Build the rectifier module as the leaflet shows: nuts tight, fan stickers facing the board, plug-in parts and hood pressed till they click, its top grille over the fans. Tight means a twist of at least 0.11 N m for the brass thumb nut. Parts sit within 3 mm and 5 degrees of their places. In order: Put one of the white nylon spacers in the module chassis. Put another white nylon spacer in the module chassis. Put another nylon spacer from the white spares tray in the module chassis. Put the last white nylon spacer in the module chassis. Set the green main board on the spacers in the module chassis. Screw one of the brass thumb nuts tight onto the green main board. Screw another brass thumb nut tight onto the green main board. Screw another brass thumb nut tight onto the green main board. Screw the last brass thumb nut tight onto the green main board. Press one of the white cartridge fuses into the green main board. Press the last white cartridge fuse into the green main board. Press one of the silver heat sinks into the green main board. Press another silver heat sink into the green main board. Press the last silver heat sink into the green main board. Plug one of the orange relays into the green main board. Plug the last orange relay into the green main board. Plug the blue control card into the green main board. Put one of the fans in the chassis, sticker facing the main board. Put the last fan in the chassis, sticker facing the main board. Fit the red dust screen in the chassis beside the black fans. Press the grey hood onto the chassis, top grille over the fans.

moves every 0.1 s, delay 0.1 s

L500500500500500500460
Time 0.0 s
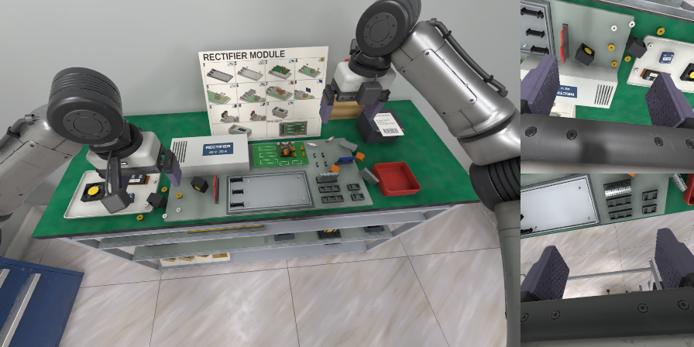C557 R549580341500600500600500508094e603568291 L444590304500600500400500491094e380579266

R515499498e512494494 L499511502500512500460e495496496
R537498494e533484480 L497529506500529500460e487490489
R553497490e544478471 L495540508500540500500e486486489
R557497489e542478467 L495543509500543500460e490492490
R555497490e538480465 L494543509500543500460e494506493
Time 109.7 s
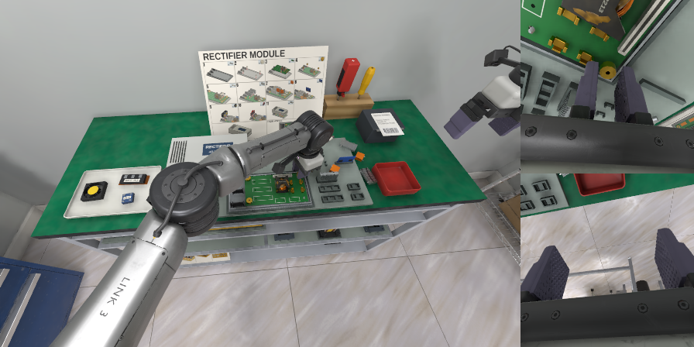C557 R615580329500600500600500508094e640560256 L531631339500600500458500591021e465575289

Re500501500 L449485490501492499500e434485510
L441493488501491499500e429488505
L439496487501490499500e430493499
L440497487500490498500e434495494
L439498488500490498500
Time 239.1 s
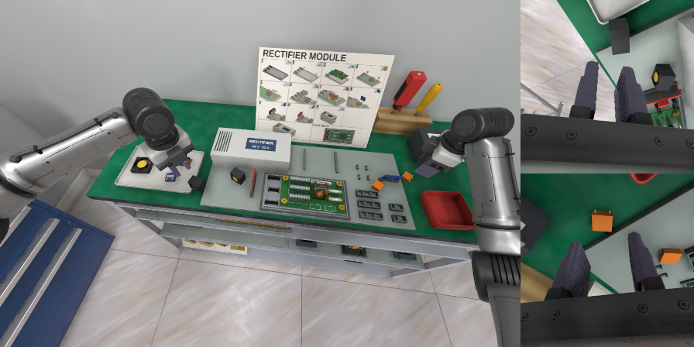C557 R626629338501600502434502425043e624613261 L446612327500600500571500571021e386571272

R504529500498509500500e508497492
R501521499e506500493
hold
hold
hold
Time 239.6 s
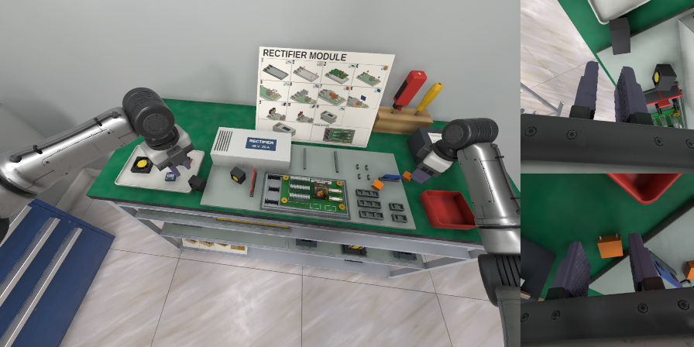C557 R627637338501600500428500431043e626613259 L446612327500600500571500571021e386571272

R500509499
R500517498500501500500
R500518498
R500513500
R500510501
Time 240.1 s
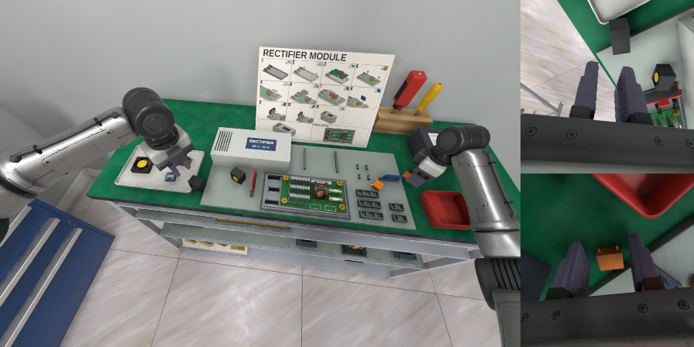C557 R627643337501600500427500431043e625615258 L446612327500600500571500571021e386571272

R500510501
R500507500
hold
hold
R500499500500500500460
R500499500500500500460
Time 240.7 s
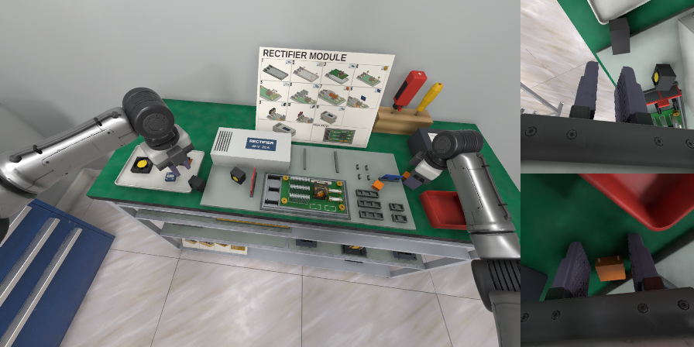C557 R627646337501600500427500431043e625616257 L446612327500600500571500571021e386571272

R500500500500500500460
hold
R500500500500500500464
hold
hold
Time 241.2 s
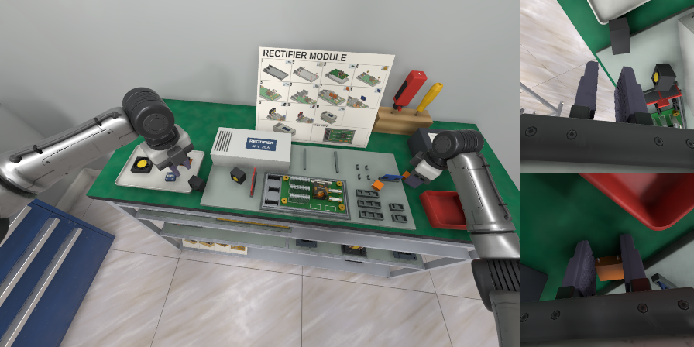C557 R627646337501600500427500431028e625616257 L446612327500600500571500571021e386571272

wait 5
R500484500
R497470503
R485473512
R471485521
R464497525500499501500
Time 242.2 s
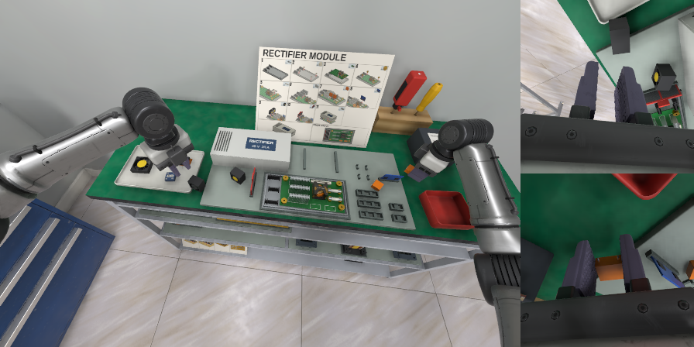C557 R623636341501600500427500431028e621613264 L446612327500600500571500571021e386571272

R467506523
R481511513
R494513504
R501514500
R500512499
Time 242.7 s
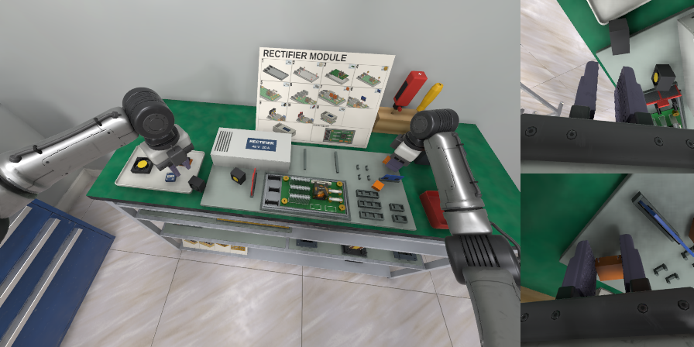C557 R612641349500600500428500431028e614615269 L446612327500600500571500571021e386571272

R499506500
hold
R501500500
hold
R500500500500500500514
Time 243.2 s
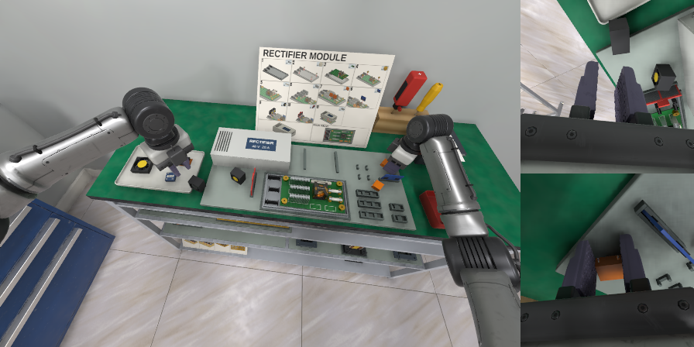C557 R612643349500600500428500431028e614616269 L446612327500600500571500571021e386571272

R500500500500500500511
hold
hold
hold
hold
R500499500
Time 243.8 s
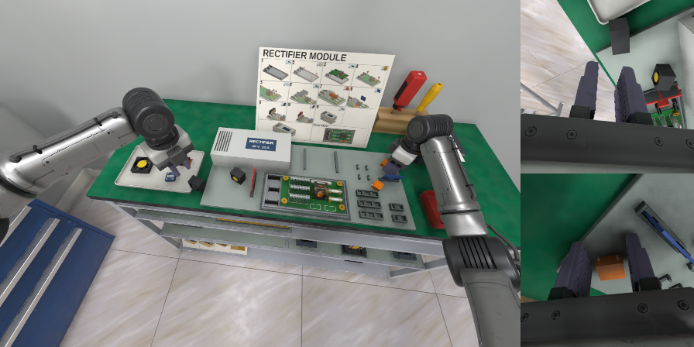C557 R612643349500600500428500431039e614616269 L446612327500600500571500571021e386571272

R500493500e503495501
R499485501500500500504e503492503
R496475505e499488509
R491470510
R486484515
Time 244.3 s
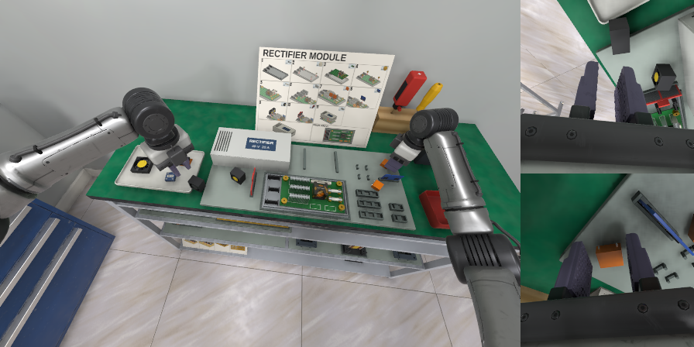C557 R610633351500600500428500431043e614611273 L446612327500600500571500571021e386571272

R484501517
R489506510
hold
R501500500
hold
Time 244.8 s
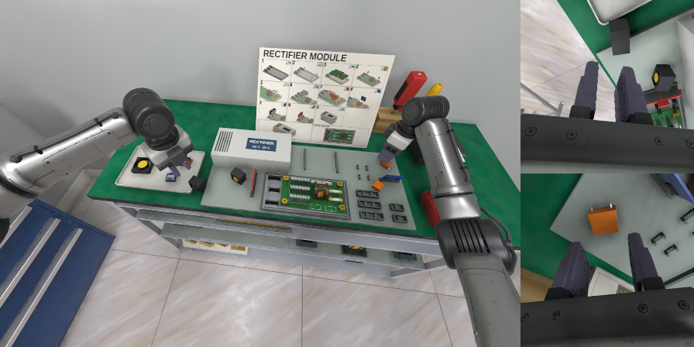C557 R605634355500600500428500431043e610610277 L446612327500600500571500571021e386571272

R500502500
R500511499
R502520498
R502521498
R500516499
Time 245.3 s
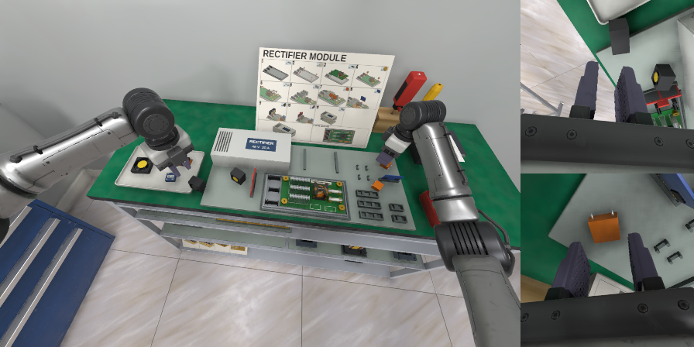C557 R606640355500600500428500431043e609613275 L446612327500600500571500571021e386571272

R499508500
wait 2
R500500500500500500460
R500500500500500500460
R500500500500500500460
hold
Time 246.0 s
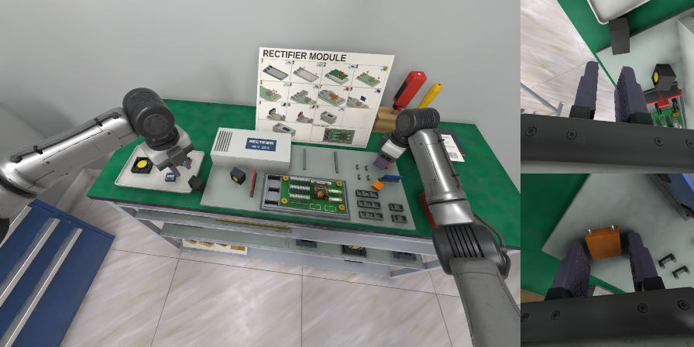C557 R606643355500600500428500431043e609614275 L446612327500600500571500571021e386571272

hold
R500500500500500500466
hold
hold
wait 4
R499482500500497500500
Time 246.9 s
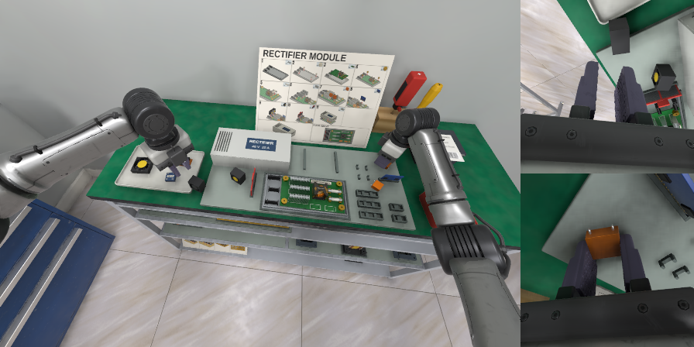C557 R606643355500600500428500431028e609614275 L446612327500600500571500571021e386571272

R497467499502493499500
R493470496506482498500
R488483492508470497500
R484492489509462495500e519502483
R483496489510459493500
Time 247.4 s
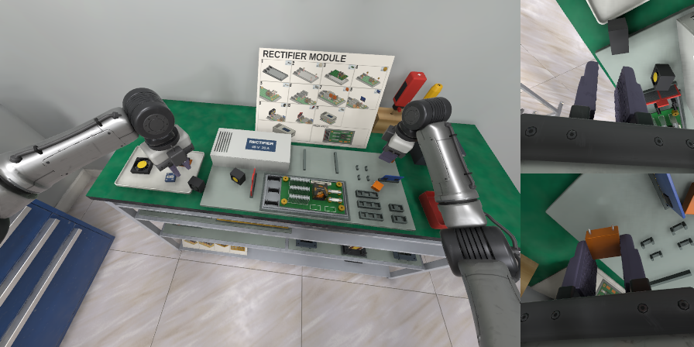C557 R601631352503599512464513408028e615612271 L446612327500600500571500571021e386571272

R483497489511458492500
R482497489511458490500
R482497489510459487500
R482496489510460485500
R483496489510461484500
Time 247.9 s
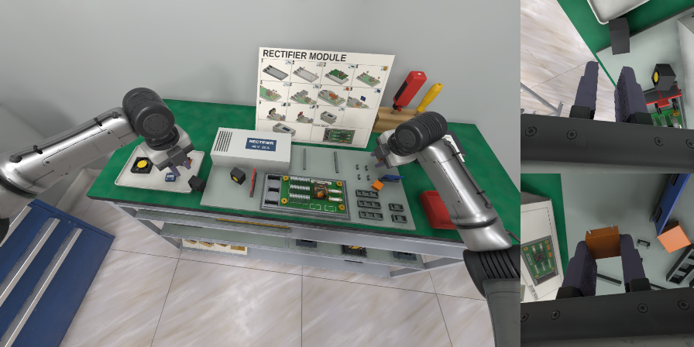C557 R592629346506594533536529411028e625612261 L446612327500600500571500571021e386571272

R483496489509461482500
R482496489509462480500
R482496489509463478500
R482496489509464476500
R482495489509465474500e510488495
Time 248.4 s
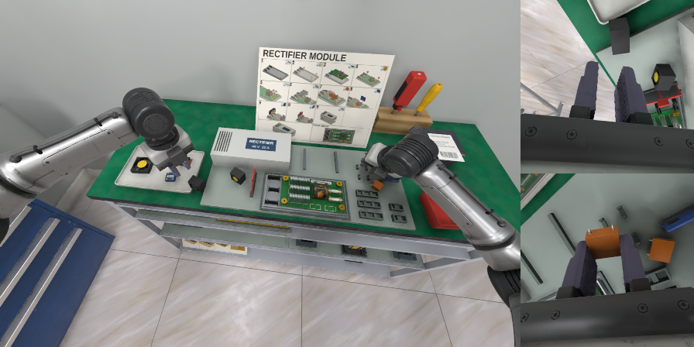C557 R582627340508584554593514465028e631608256 L446612327500600500571500571021e386571272

R482495489508466473500
R483495489508468471500
R483496489508469470500
R482495489508470469500
R482495489508472467500
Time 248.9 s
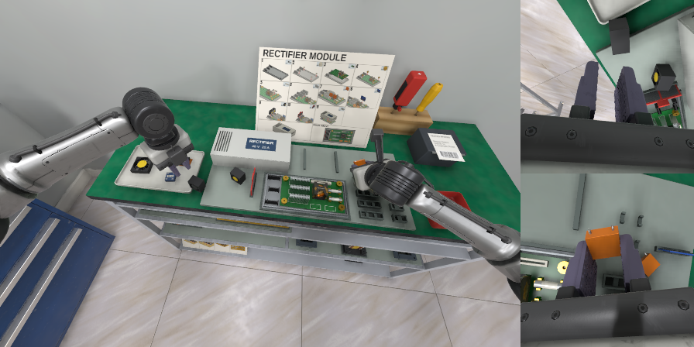C557 R572624334510568572589461524028e634603255 L446612327500600500571500571021e386571272

R482495489507474466500
R482495488507475464500
R482495488507477463500
R482495488507479462500e494497510
R482495488507480462500e493496511
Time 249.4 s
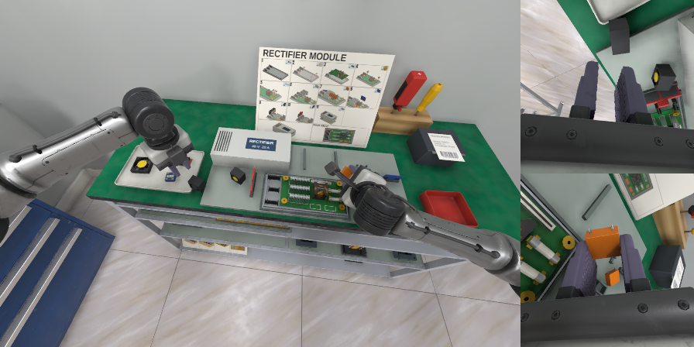C557 R561621327513547587517413545028e632602259 L446612327500600500571500571021e386571272

R482495488507482460500e493499512
R482495488507484459500e488500515
R481494488507486459500
R482494488507488458500
R482495488506490457500
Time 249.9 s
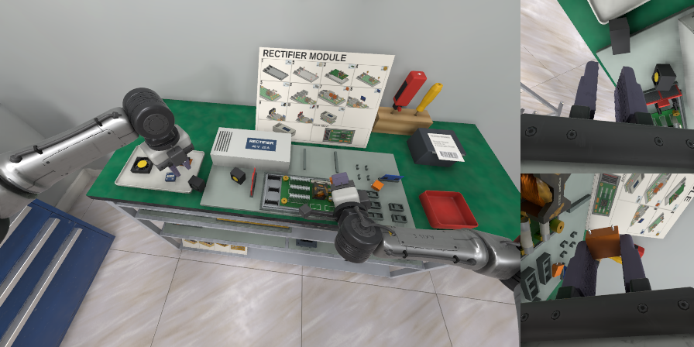C557 R552618320514527595445422530028e626602266 L446612327500600500571500571021e386571272

R482495488506491457500
R482496488506493457500e481495521
R483499488506496458500e479497521
R486512490505498466500e482512510
R490527493504499476500e488527496
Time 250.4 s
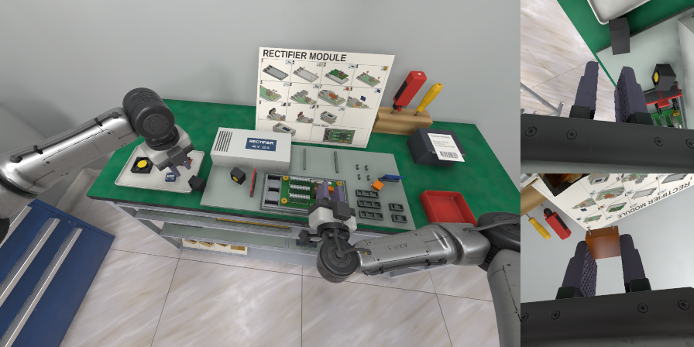C556 R542618313514503599402489514028e616603275 L446612327500600500571500571021e386571272

R495534496502500488500e496533486
R498532498e499531482
R500520500e501519487
hold
hold
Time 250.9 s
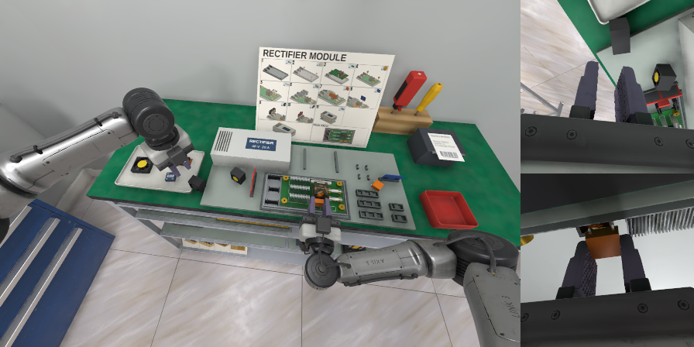C557 R541631312514500599401499514028e614615270 L446612327500600500571500571021e386571272

R501500500500500499500
hold
hold
R500502499501499500500
R500505499502499500500
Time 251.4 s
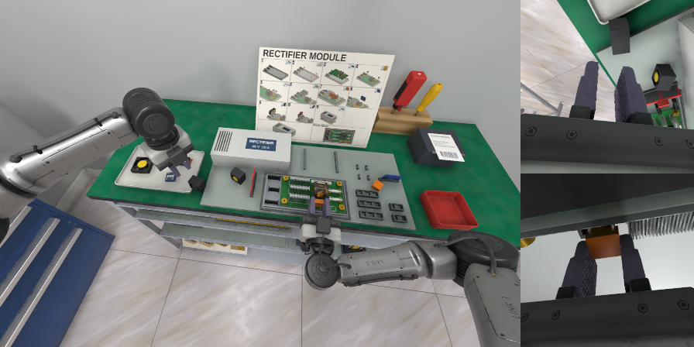C557 R541631312513499599401500513028e615615269 L446612327500600500571500571021e386571272

R500507499
R500507499
R500504500
hold
hold
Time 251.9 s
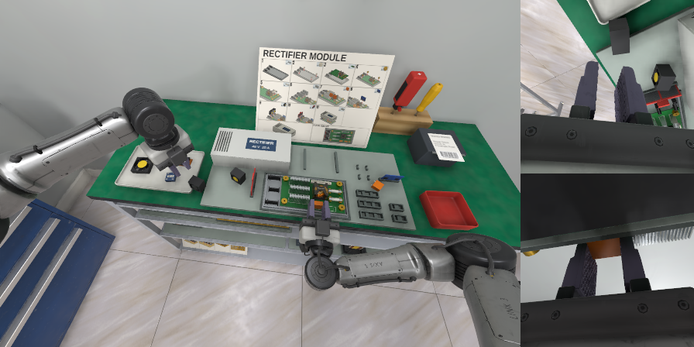C557 R541634312513498599401500513028e614616269 L446612327500600500571500571021e386571272

hold
R500502500
R500504500
hold
hold
R501502499
R501501499
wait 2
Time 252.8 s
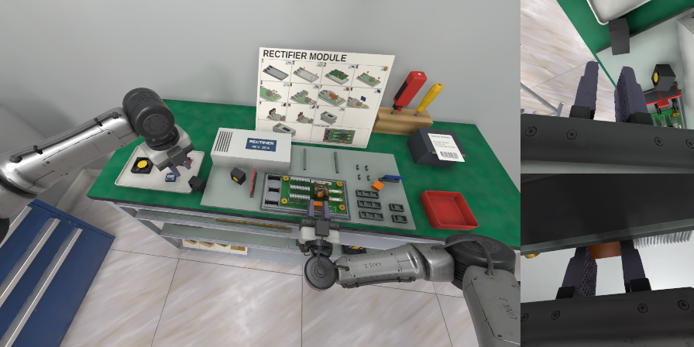C557 R541634312513498599401500513028e614617268 L446612327500600500571500571021e386571272

R501501499500500500514
R501501499500500500511
hold
hold
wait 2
R499492500
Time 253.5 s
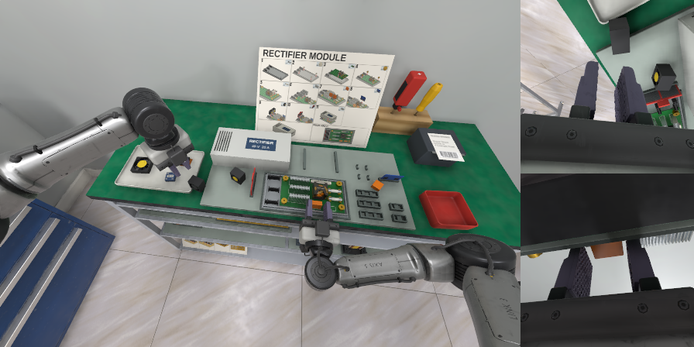C557 R541634312513498599401500513039e615617268 L446612327500600500571500571021e386571272

R499480500
R501469501499500500506e505491502
R503463501
R515471507492502504500
R534488516480506511500
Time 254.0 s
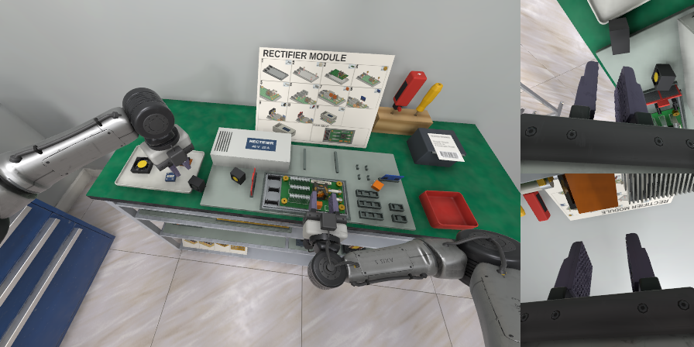C557 R544620313514504599401498514045e619611269 L446612327500600500571500571021e386571272

R549502521473509515500
R554509522471511515500
R554512521470513514500
R554512520470516514500
R554511520470519512500
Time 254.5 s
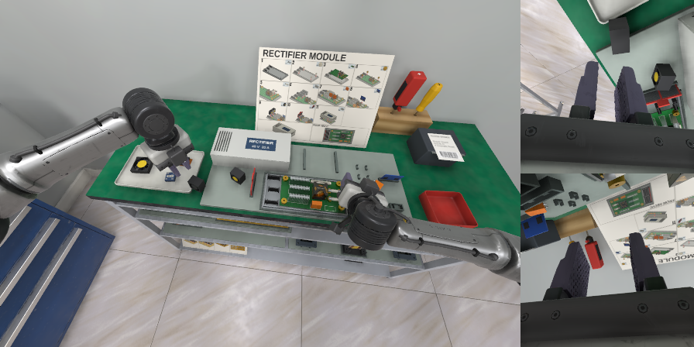C557 R575624326528563572412486546045e635595258 L446612327500600500571500571021e386571272

R554511519470520510500
R547513516475518507500e502487502
R536517512481515504500
R522515507488510502500
R508508502495504501500
